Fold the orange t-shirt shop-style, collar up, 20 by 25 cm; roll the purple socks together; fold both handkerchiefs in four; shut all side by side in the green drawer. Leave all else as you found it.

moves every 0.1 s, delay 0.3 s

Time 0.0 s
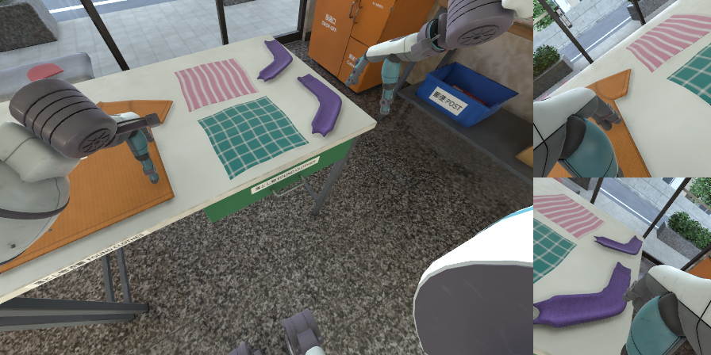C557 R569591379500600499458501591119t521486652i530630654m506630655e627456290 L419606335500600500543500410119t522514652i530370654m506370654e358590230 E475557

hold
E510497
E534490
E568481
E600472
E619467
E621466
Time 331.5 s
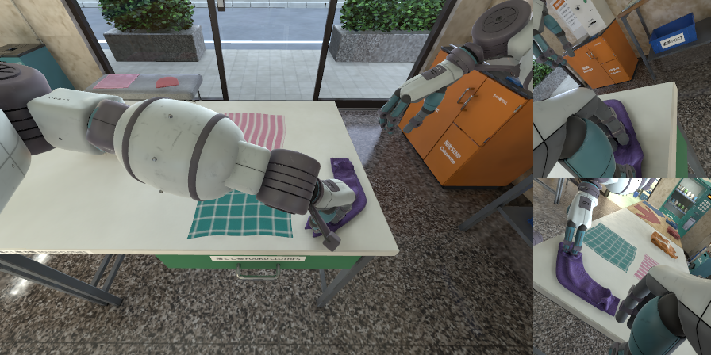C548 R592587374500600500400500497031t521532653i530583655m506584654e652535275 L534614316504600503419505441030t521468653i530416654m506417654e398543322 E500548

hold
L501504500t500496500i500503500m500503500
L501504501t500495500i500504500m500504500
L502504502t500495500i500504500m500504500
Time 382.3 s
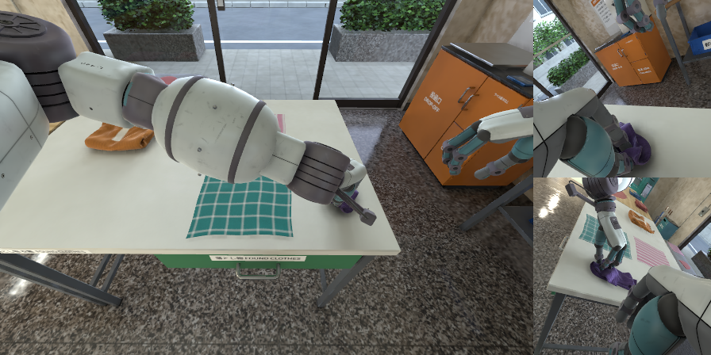C548 R612585331500600500407500538031t521532653i530583655m506584654e670536219 L546611332511599512434516427000t522454654i530433656m506434654e413530327 E500548

Lt504464484m501509495
L499504500i500527488
hold
Lt504464484
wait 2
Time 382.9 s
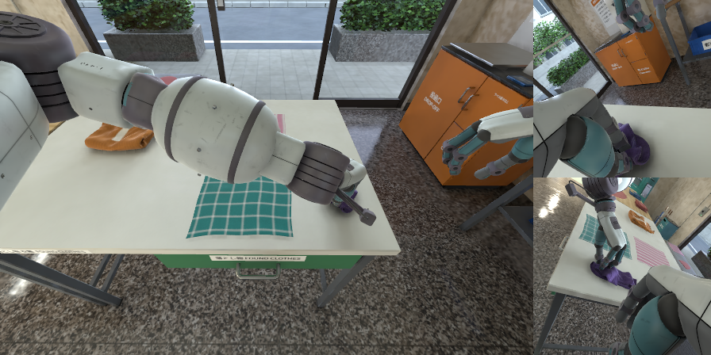C548 R612585331500600500407500538031t521532653i530583655m506584654e670536219 L546611332511599512434516427000t521454654i529433656m506436653e413530327 E500548

L500504499
hold
L499505499
hold
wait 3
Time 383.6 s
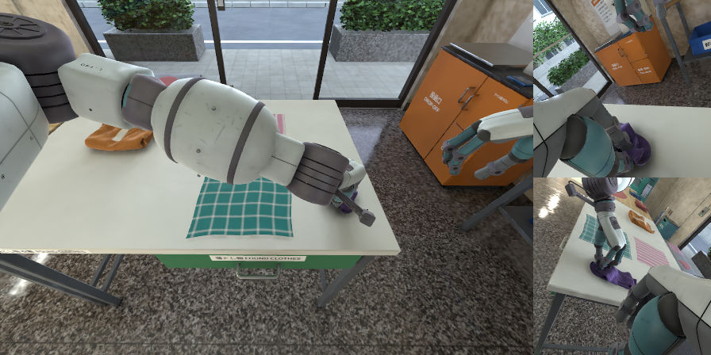C548 R612585331500600500407500538031t521532653i530583655m506584654e670536219 L545611332511599512434516426000t522453654i532434656m506436653e413530327 E500548

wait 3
L501501501497500502500
L501497502494500505500
L502492503492499507500e512475501
L503488504491499508500e517469500
Re500499500 L504484504491498509500
L503484505490498509500
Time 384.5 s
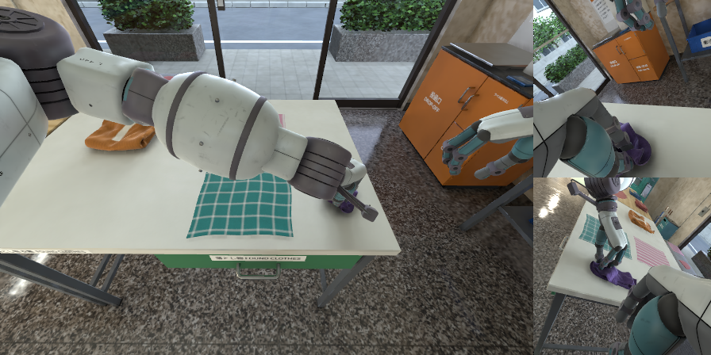C548 R612585331500600500407500538031t521532653i530583655m506584654e670536219 L546610332508599509434512426000t522454654i532434656m506436653e414527327 E500548

L503486505489498509500
L505483507489497508500
L505486507489496508500e519485500
L505488508490496508500e519487500
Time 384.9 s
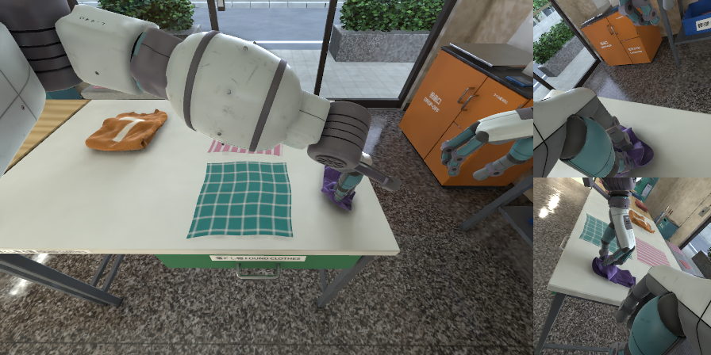C548 R612585331500600500407500538031t521532653i530583655m506584654e670536219 L546606333495600495436493424000t522454654i532434656m506437653e421516328 E500548

L505489508490496508500
L505489508490495508500
L505489508489495508500
L504490508489495508500
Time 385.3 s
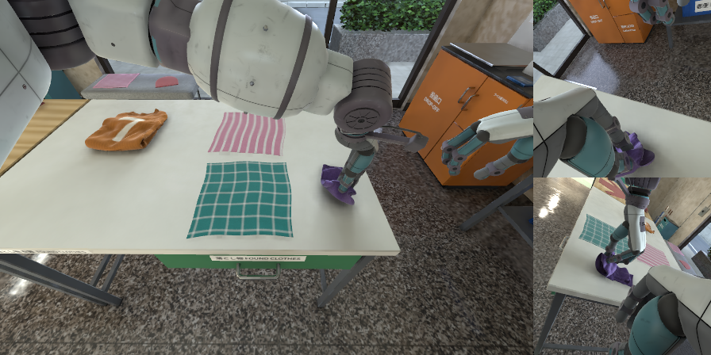C548 R612585331500600500407500538031t521532653i530583655m506584654e670536219 L548599335485596478441474423000t522454654i532434656m506437653e428510328 E500548

L505492509490495507500
L505494511490495507500
L505497511489494507500
L504498512489494506500
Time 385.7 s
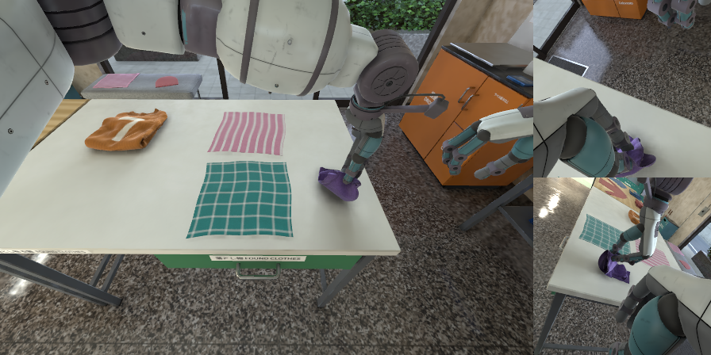C548 R612585331500600500407500538031t521532653i530583655m506584654e670536219 L549594338476589462451455425000t522453654i532435656m506437653e437509328 E500548

L504499512490494505500e518506501
L503500511492495505500
L503500508494496504500
L502501506495497503500
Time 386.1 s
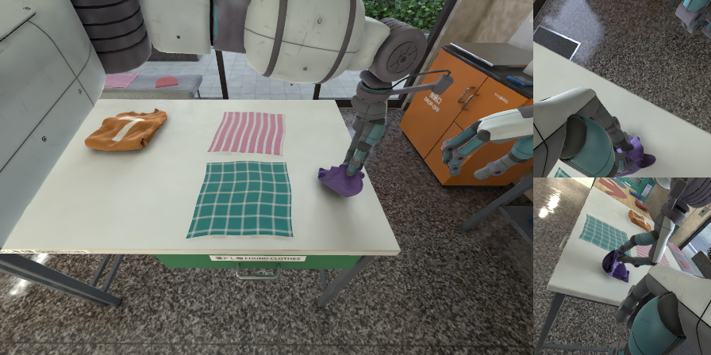C548 R612585331500600500407500538031t521532653i530583655m506584654e670536219 L551592342472579446462439430000t521453654i532435656m506437653e445513329 E500548

hold
hold
hold
L500499500
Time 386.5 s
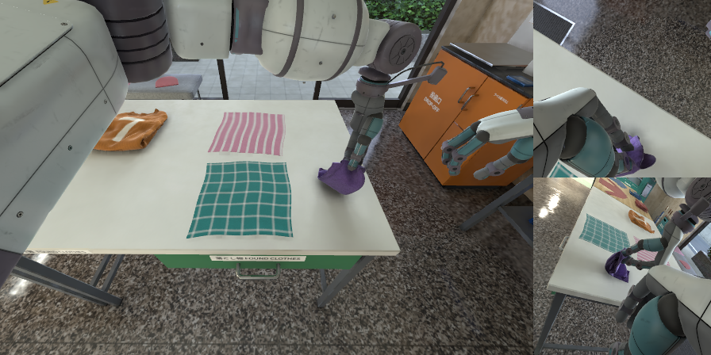C548 R612585331500600500407500538031t521532653i530583655m506584654e670536219 L552592345471571436471430435000t521453654i532435656m506437653e451515330 E500548

hold
hold
hold
hold
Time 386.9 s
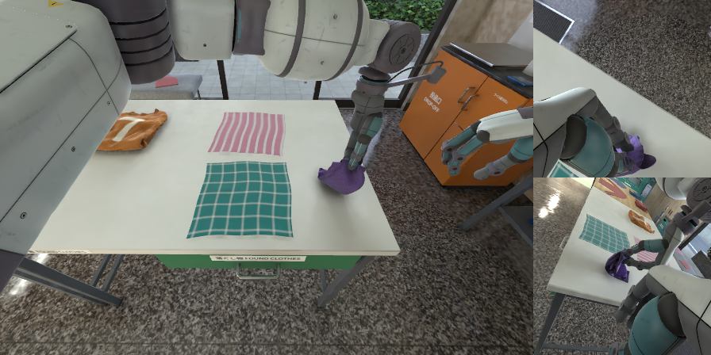C548 R612585331500600500407500538031t521532653i530583655m506584654e670536219 L552592346471571436471430435000t521453654i532435656m506437653e452516330 E500548

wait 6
L499502504499499501500
L498504509498498501500
L497505513498497501500
L497505515498496501500
L497506516498496501500
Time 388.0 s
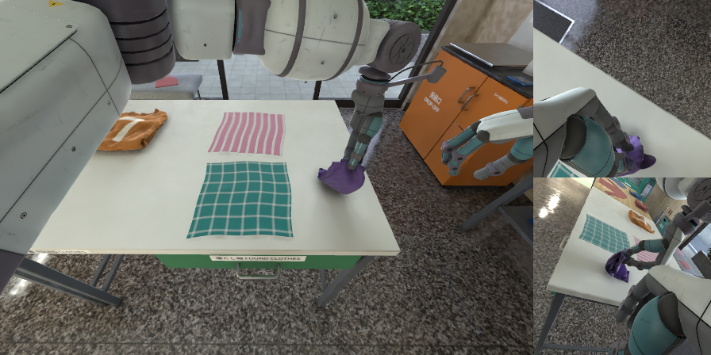C548 R612585331500600500407500538031t521532653i530583655m506584654e670536219 L552592346471571435471429435000t521453654i532435656m506437653e452516330 E500548

L497508515497497501500
L496510515498497501500
L496511515498497501500e504507500
L496512514499497500500e504507501
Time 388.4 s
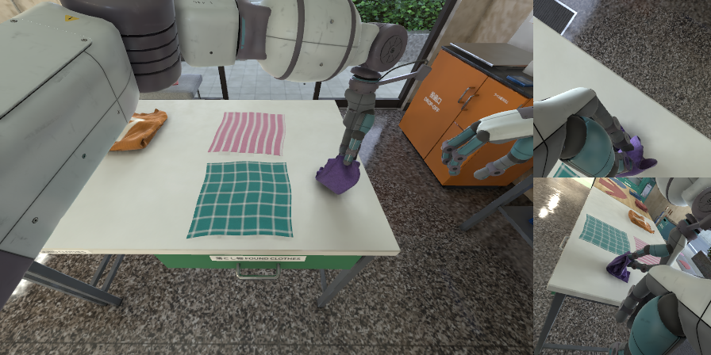C548 R612585331500600500407500538031t521532653i530583655m506584654e670536219 L551594352474568432476427436000t521453654i532435656m506437653e453519330 E500548

L497513513499497500500e504510501
L497513512e503508500
L497513511501498500500
L497513509502497500500
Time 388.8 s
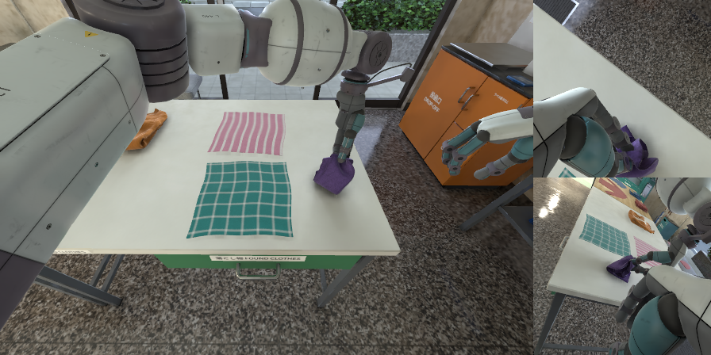C548 R612585331500600500407500538031t521532653i530583655m506584654e670536219 L549598358477565428479424438000t521453654i532435656m506437653e455523330 E500548

L498512507
L498510506502499500500
L499507504501499499500
L500504502501499499500
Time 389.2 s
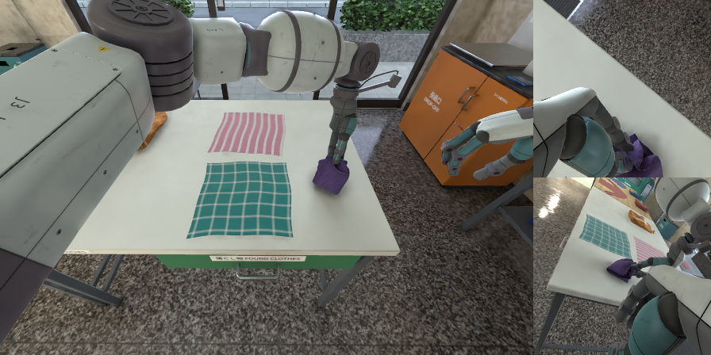C548 R612585331500600500407500538031t521532653i530583655m506584654e670536219 L548604363479566428482425437000t521453654i532435656m506437653e456527331 E500548

L500501501
hold
hold
hold
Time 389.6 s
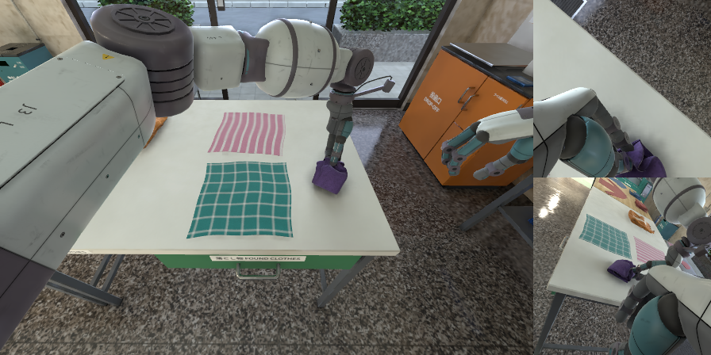C548 R612585331500600500407500538031t521532653i530583655m506584654e670536219 L548608365481567428482426435000t521453654i532435656m506437653e455529331 E500548

hold
hold
L500503500501500500500
L500505499503500499500
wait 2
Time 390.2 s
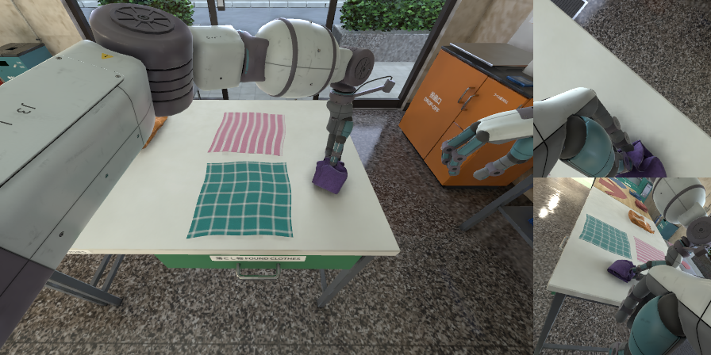C548 R612585331500600500407500538031t521532653i530583655m506584654e670536219 L548608365481568429482426435000t521453654i532435656m506437653e455529331 E500548

L500500500
hold
Lt505465485i496524489m500509496
L500500501501500500500t503476490i497514493m500502498
L500499501502500500500t502498497i498495498m500489501
L500498501504500499500t501513499i499483500m501482501
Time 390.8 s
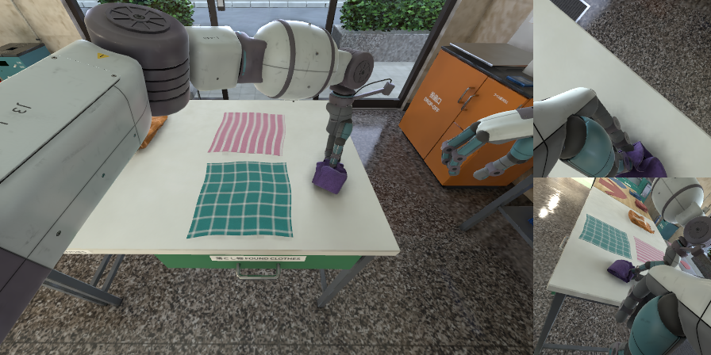C548 R612585331500600500407500538031t521532653i530583655m506584654e670536219 L548609365482569430482428433000t521453654i532435656m506437653e454529331 E500548

L500498501504500499500t502517500i499481500m500481501
L500498502504500499500t501518501i499483500m500487501
L501499503504500499500t500507500i499494499m500495500
L502498504505500498500t500501500m500499500
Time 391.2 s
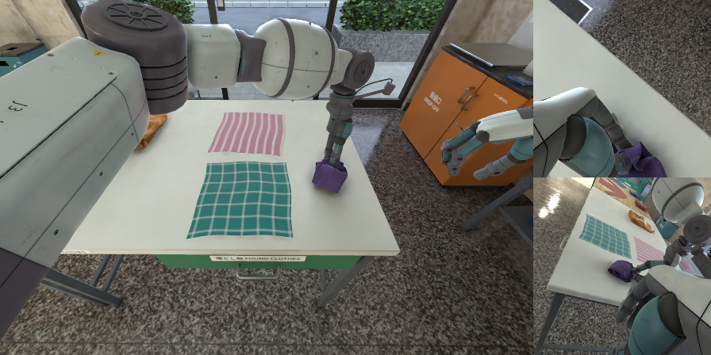C548 R612585331500600500407500538031t521532653i530583655m506584654e670536219 L548609365482572433481430431006t521454652i530429655m506427654e453528331 E500548

L502498505505500498500i500502500
L501496508505500499500e498492499
L502496510505500499500e501492499
L503494511504500499500e501495499
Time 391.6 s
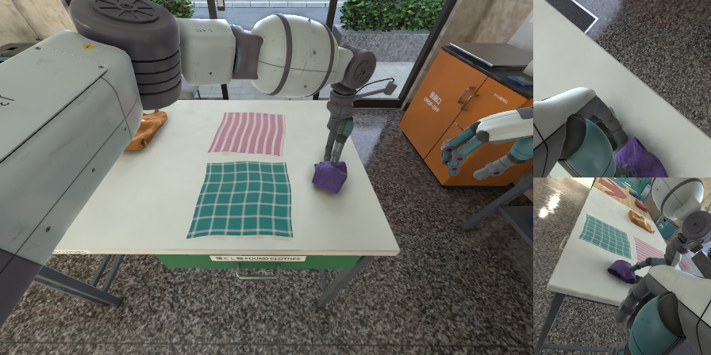C548 R612585331500600500407500538031t521532653i530583655m506584654e670536219 L548608367483576437480435426034t522469653i529414654m506415654e451526331 E500548

L504493512504500499500e503495499
L503489512505500499500e500490498
L503484511507500498500
L501479507508500498500
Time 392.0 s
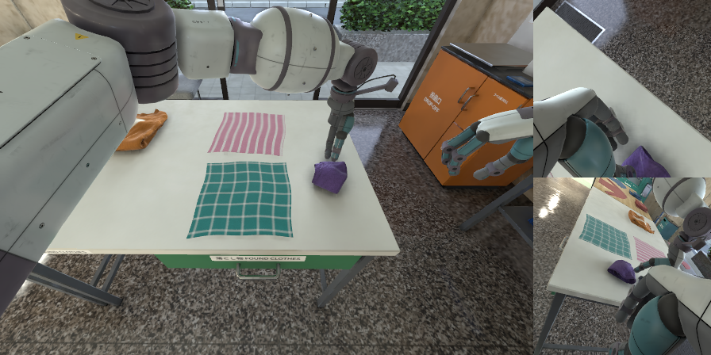C548 R612585331500600500407500538031t521532653i530583655m506584654e670536219 L549606371485581443479441422033t522469653i529416655m506415654e451523331 E500548

L501478503508500498500
L500486501506500498500
L501496500502500499500
hold
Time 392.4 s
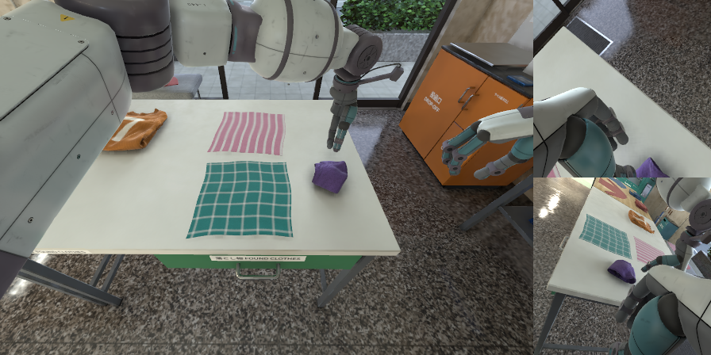C548 R612585331500600500407500538031t521532653i530583655m506584654e670536219 L550600376487586451478449417033t522469653i529416655m506415654e450518330 E500548

hold
L500500500
hold
R494500500500501500500 L495498498501500500500t500501500
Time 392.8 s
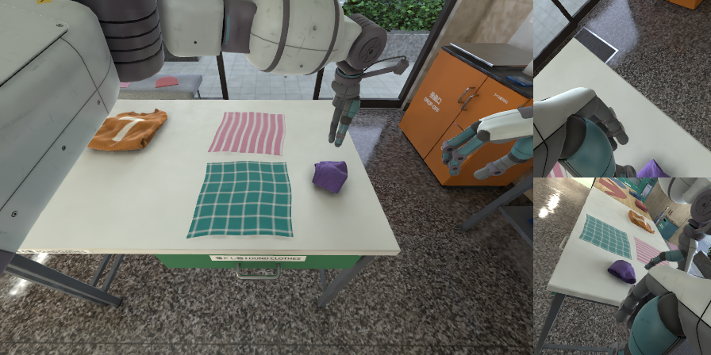C548 R612585331500600500407500538031t521532653i530583655m506584654e670536219 L551596376488588455477453415033t522469653i529416655m506415654e448515330 E500548

R485500501500504500500 L486495495503500499500t500496500i500503500m500501500
R474500501500507500500 L476492492505499498500t500500501i500501500e469484497
R465499501500509500500 L468489489506499498500t500497500i500502500e461479494
R460499501501510500500 L464487487507499498500t499500500i500499500m500501500
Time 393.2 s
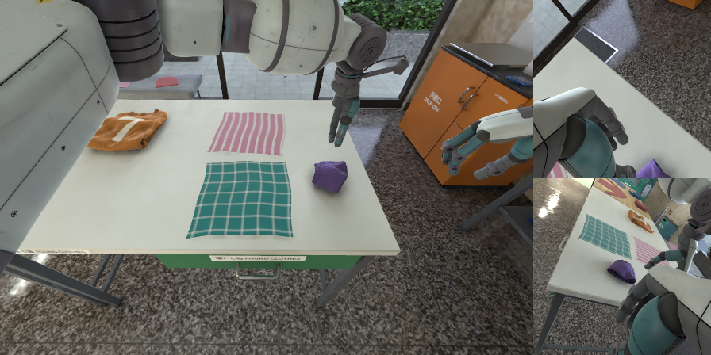C548 R611585331500600500408500538031t521532653i530583655m506584654e670536219 L550596376488589455477454414033t522469653i529416655m506415654e447515330 E500548

R458499502501511500500 L463486486508500498500
R456500502500512501500 L461487486508500498500t500501500e453481487
R456502502500512501500 L460490486507499498500e453483485
R456503502501512500500 L460494485506499499500e457488485
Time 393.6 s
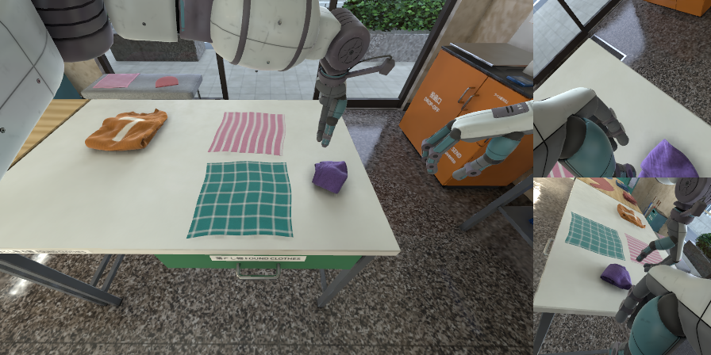C548 R598585332500600500413501550031t521532653i530583655m506584654e670536221 L538592372491593464477463410029t522467653i529418655m506416654e431507327 E500548

R457504502501512500500 L460497484506499499500e457492484
R457504503500512501500 L460500484506499499500e459494483
R457505503500512501500 L460502484505498499500e458497482
R457505503500512500500 L461503483504498499500e460498481
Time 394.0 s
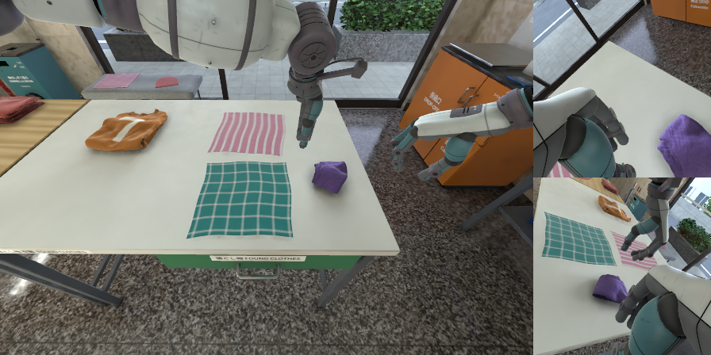C548 R579586333500600500423501564031t521532653i530583655m506584654e669536229 L521588366494597475477474406030t521467653i529417655m506417654e411500321 E500548

R457505503501512500500 L460504483504499499500e460502480
R456505502501512500500 L460505483505499499500e460503478
R456506502500512500500 L461504484505499499500e461505477
R457506502500512500500e480500549 L461505483504498499500e460505475
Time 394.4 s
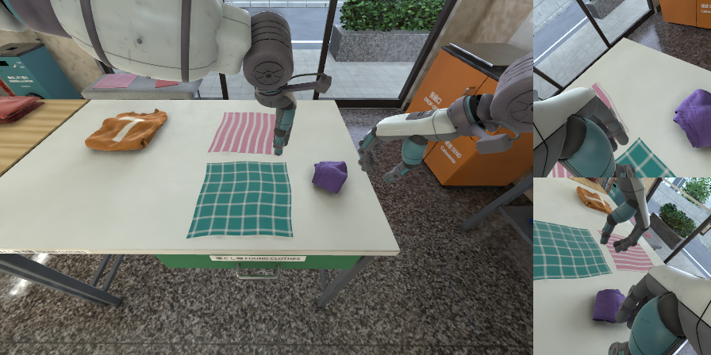C548 R560588334500600499436501577031t521532653i530583655m506584654e666537243 L504588359496599483479483404030t521467653i529417655m506417654e393498313 E500548

R457506503500512501500e475500550 L461505484504498499500
R456506503500512501500e473502551 L460506483505499500500
R457508503500513500500e466505554 L461506483505499500500
R458511503500513499500e463507554 L462509483504498499500
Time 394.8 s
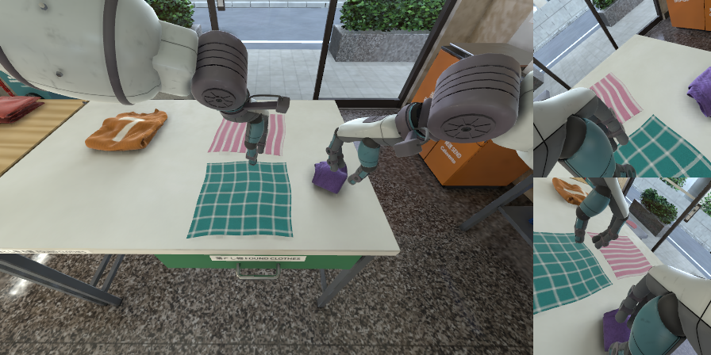C548 R542590335500600500451500587031t521532653i530583655m506584654e659537262 L487590352499600491480491402030t521468653i529416655m506417654e375500303 E500548

R460516504501512500500e461510549 L463512485503498499500
R463519505501511500500e463513543 L466517486502498500500
R468520505500510500500e464513537 L472520488
R475520504500508500500e468511529 L478521490500498500500
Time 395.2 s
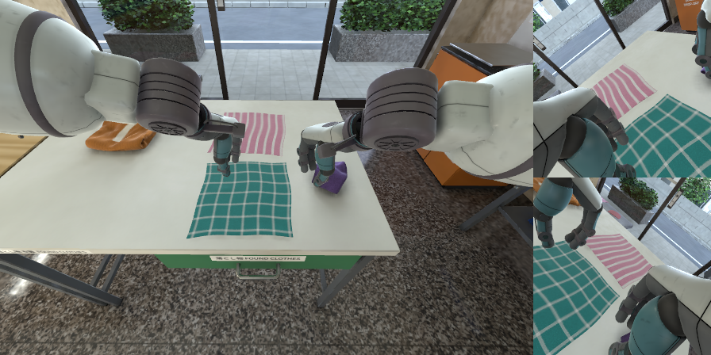C548 R523594336500600499468501595031t521532653i530583655m506584654e645539285 L471593345500600499482499402030t521468653i529416655m506417654e359505290 E500548

R481516503500506500500 L483517493
R488510501500504500500 L490511495
R495504501
hold
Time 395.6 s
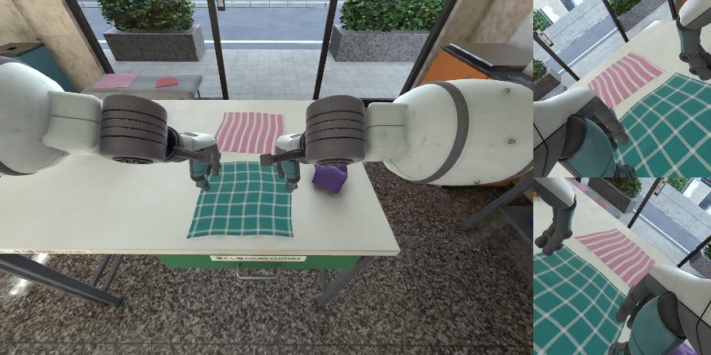C548 R510602338500600500483500599031t521532653i530583655m506584654e630544301 L458601340501600501485501401030t521468653i529416655m506417654e348513279 E500548

hold
hold
R502508502501500500500 L500507503
R504515503502500500500 L500514504501500500500
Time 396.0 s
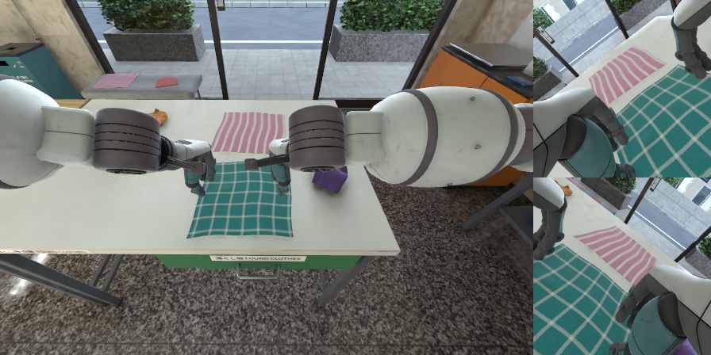C548 R506605339500600500487500599031t521532653i530583655m506584654e626546304 L456604339501600501486501401030t521468653i529416655m506417654e346515277 E500548

R504517503 L500517503
R502514501 L501514501
R500509500 L500508500
hold
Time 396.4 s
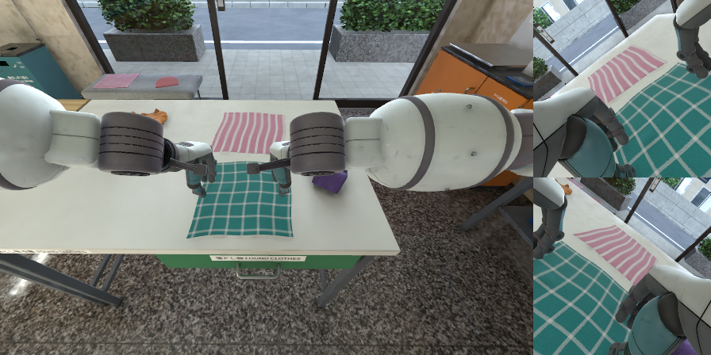C548 R507608340500600501486499599031t521532653i530583655m506584654e627548303 L456607340500600501486501401030t521468653i529416655m506417654e347517279 E500548

hold
hold
R500504500 L500504500
R500507500 L500508500
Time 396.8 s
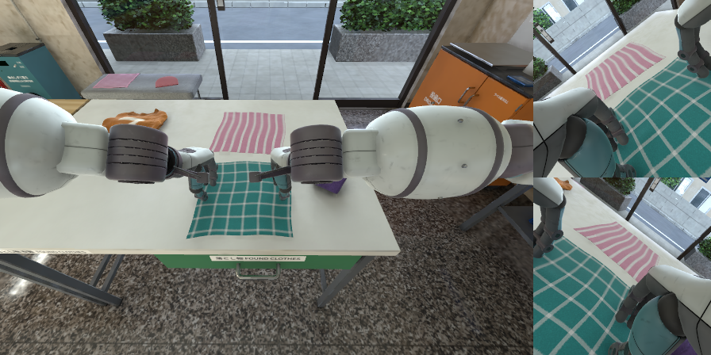C548 R507612340500600501486499599031t521532653i530583655m506584654e627551302 L456611340500600501486501401030t521468653i529416655m506417654e347519279 E500548

R500508500 L500509500e502503503
R500506500 L500506501e503501503
Re500499500 L500504500e501500502
R500503501 Lt500499500
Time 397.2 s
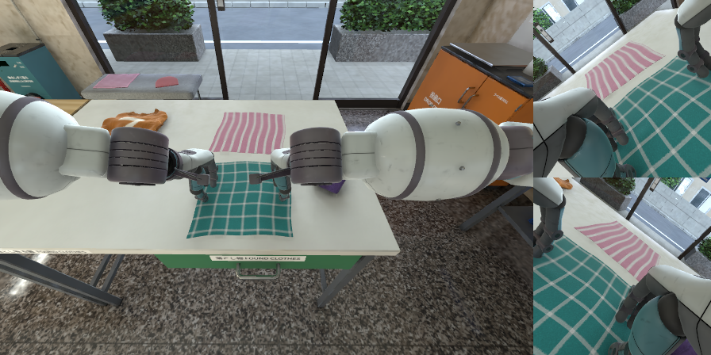C548 R507613340500600501486499599031t521532653i530583655m506584654e627552302 L456612340500600501486501401030t521468653i529416655m506417654e347520280 E500548

hold
Rt501500501 L500504501501499500500
L500504501
Rt501500501
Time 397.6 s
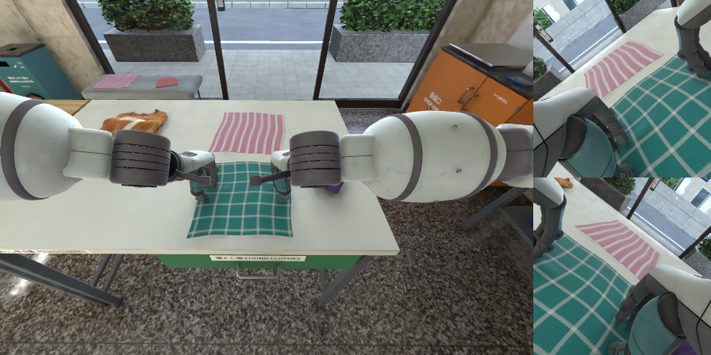C548 R507614340500600501486499599031t521532653i530583655m506584654e627552303 L456613340500600501486501401030t521467653i529416655m506417654e347520281 E500548

Rt501502500i500498500m500498500 Lt501499500i500502500m500501500
Rt501505500i500495500m500495500 Lt501496500i500505500m500504500
Rt500506500i500495500
Ri500495500m500495500 Li500505500m500504500
Rt500507499i500495500m500495500 Lt501495500i500505500m500504500
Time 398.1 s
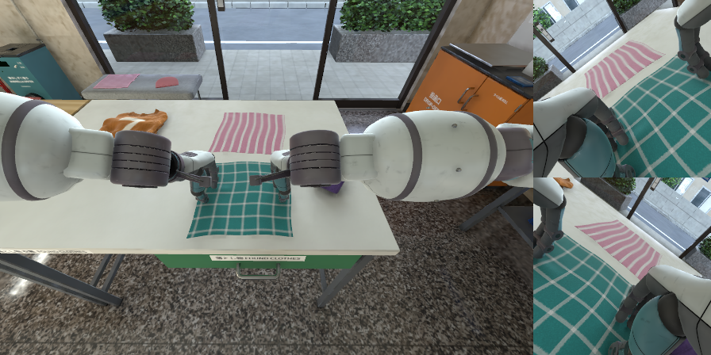C548 R507614340500600501486499599030t521533654i530583655m506584654e627552303 L456613340500600502486502401030t520467653i529417655m506417654e347520281 E500548

Rt501507499i500495500m500495500 Lt501495500i500505500m500504500
Rt501507500i500494500m500495500 Lt501494500i500505500m500504500
Ri500494500m500495500 Lt501493500i500506500m500504500
Rt500506500i500494500m500495500 Lt501493500i500506500m500504501
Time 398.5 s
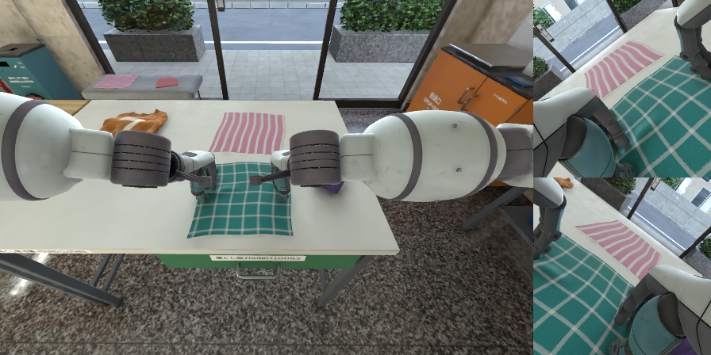C548 R507614340500600501486499599020t521536654i530577655m506577655e627552303 L456613340500600501486501401023t520466653i529423655m506422654e347520281 E500548

Rt500508499i500494500m500495500 Lt501492499i500506499m500505500
Rt500508499i500494500m500495500 Lt501491499i500506500m500505500
Rt500507499i500494499m500495500 Li501506500m500506500
Rt500506500i500494499m500494500 Lt501492499m500505500
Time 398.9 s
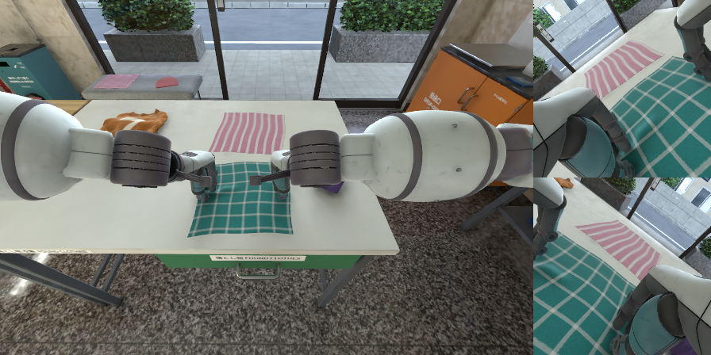C548 R507614340499600501486499599009t521541654i530570655m506571655e627552303 L456613340500600501486501401014t521463654i529430655m506427655e347520281 E500548

Rt500506500m500494500 Lt500493500i500506499m500505500
Rt500507499 Lt500493500m500506500
Rt500505498m500499499 Lt500492499
Rt501513496i500492497m501497498 Lt500490499
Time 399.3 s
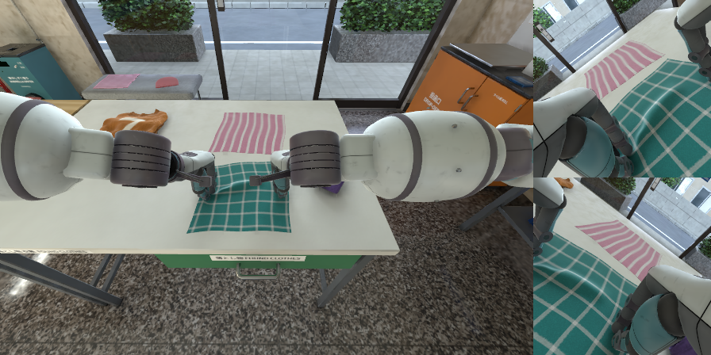C548 R507614340499600501486499599000t521547654i530563655m506565655e627552303 L456613340500600502486502401002t521457654i530436655m506434655e347520281 E500548

Rt503524492i499485494m501494497 Lt500489498
Rt504534486i498478490m501490495 Lt501489497i500506498m500503498
Rt505535484i498477489 Lt503477491i499514494m501507496
Ri498476489m501491495 Lt504467486i499520491m501511494
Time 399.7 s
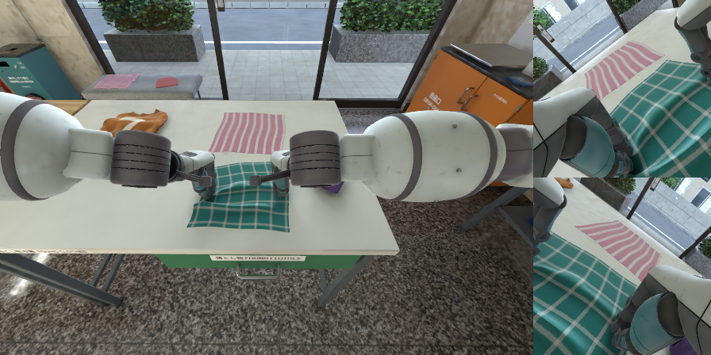C548 R507614340499600501486499599000t521549654i530563655m506561654e627552303 L456613340501600502486502401000t521455655i530438655m506439655e347520281 E500548

Lt505464484i498521490m501512494
hold
hold
hold
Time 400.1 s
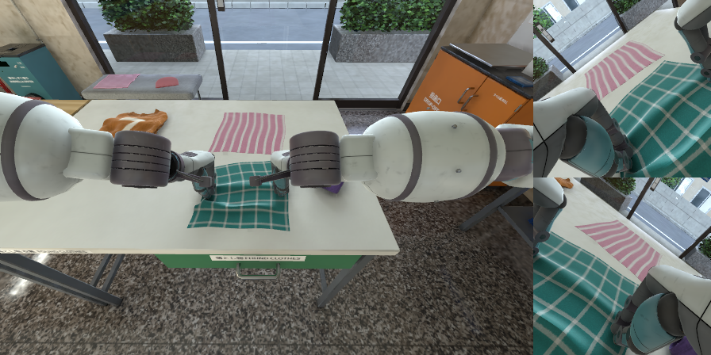C548 R507614340499600501486499599000t520552653i530562655m506559654e627552303 L456613340501600502486502401000t520451654i529440654m506439655e347520281 E500548

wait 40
R501495500 L499497501
R501487500 L499488500
R500481499 L499482499
R500480498e500487502 L500480498e498488495
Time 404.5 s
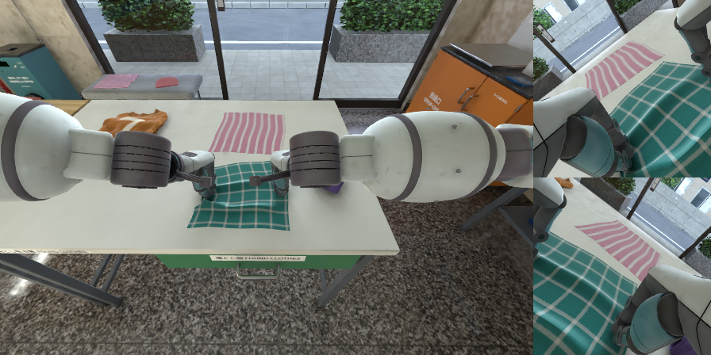C548 R507614340499600501486498599000t520552653i530562655m507559654e627552303 L456613340501600502486502401000t520451654i531441654m505440654e347520281 E500548

R500480498e500486502 L500480498e499489495
R500482499t501499500i500503500m498505501e500488501 L500481499e497496493
R500489500t500498500i501503500m498506501 L500489500e497502496
Ri501503500
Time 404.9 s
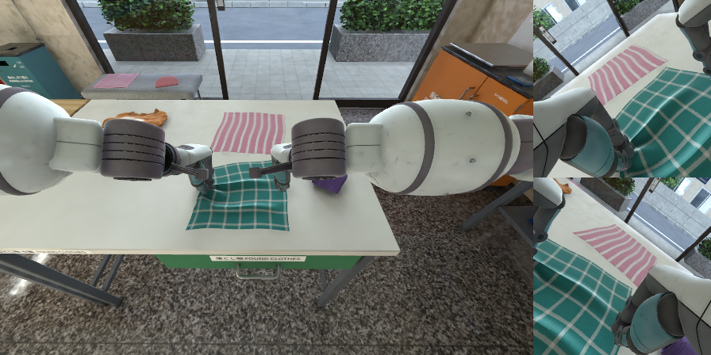C548 R508607339499600502486498599000t520552653i530562655m507559654e627548303 L456607340501600502486502401000t520450654i531441654m505440654e346517278 E500548

R500500500t500502498i501499499m499502500
Rt501502499
Rt502514495i499491497m501495498
Rt503522492i499486494m501493497 L500500500
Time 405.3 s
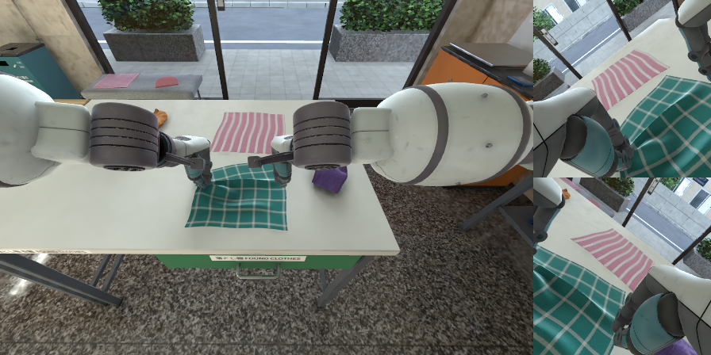C548 R508602339500600502487498599000t520550653i531566655m505564654e627545303 L456601339500600502486502401000t520450654i531441654m505440654e346517277 E500548

R499501501t503517493i499489495m501495497
R497502504499499500500t502503497i499499498m500504499
R495504507498498500500t500484501i499514501m499518503
R494505508t500476502i500520502m499521502
